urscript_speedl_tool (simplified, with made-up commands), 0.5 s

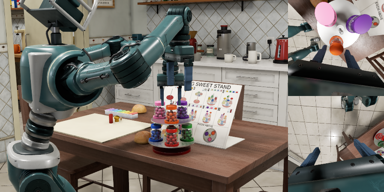R 105 204 1289, -1 100 0, -37 0 93, 110. L 105 350 1719, 1 100 0, 100 -1 -4, 59. Base. Camera 575, 0 18 98, 100 2 0

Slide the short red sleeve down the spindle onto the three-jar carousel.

right: speedl(in_tool([0.000, 0.000, 0.000, 0.00, 0.00, 0.00]), a=5)
right: rq_move(0)
left: speedl(in_tool([0.171, -0.109, -0.042, -0.01, 0.20, 0.22]), a=5)
left: rq_move(168)
set_base([0.000, 0.000, 0.000])
